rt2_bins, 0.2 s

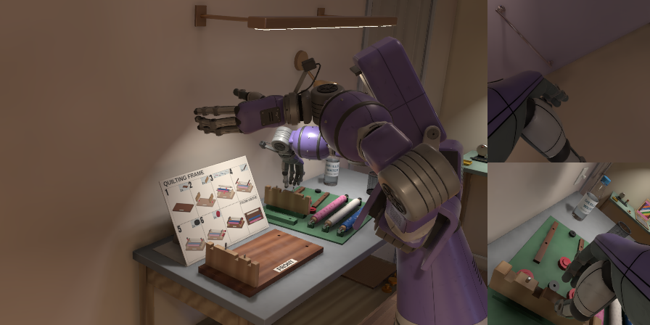R 534 -542 131, 0 0 -100, -14 -99 0, 27, tips 15 26 125, 21 68 126, 4 68 126, -13 68 121. L 407 301 590, 96 -27 0, -26 -93 28, 96, tips 15 12 123, 21 -106 124, 4 -106 125, -13 -107 122. Base. Camera -84 1256 805, 39 -87 -30, -90 -42 4

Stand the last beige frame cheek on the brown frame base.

0 130 128 111 128 128 128 184 128 128 128 128 128 128 128 128 128 128 128 128 128 128 128 128 128 128 0 128 128 128 128 128 128 128 128 128 128 128 128 128 128 128
